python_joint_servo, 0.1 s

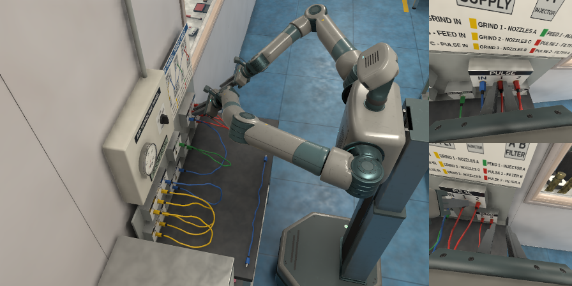R joints 105 66 -123 117 39 -48 -104, 683 -399 232, 71 0 -71, 0 -100 0, 30. L joints 92 -15 -116 62 52 -52 -72, 782 -247 200, 71 -19 -68, 0 -96 27, 16. Torso joints 786. Base. Camera 324 1038 1515, 18 -63 -75, -97 -23 -4
right.servo_j([1.825, 1.149, -2.142, 2.050, 0.682, -0.843, -1.813])
right.gripper.move(0.030)
left.servo_j([1.605, -0.264, -2.029, 1.087, 0.911, -0.910, -1.249])
left.gripper.move(0.016)
torso.move(0.786)
base.move(0.000, 0.000, 0.000)

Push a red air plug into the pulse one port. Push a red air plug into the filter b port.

right.servo_j([1.826, 1.150, -2.142, 2.051, 0.681, -0.844, -1.813])
left.servo_j([1.607, -0.261, -2.029, 1.095, 0.911, -0.914, -1.246])
left.gripper.move(0.030)
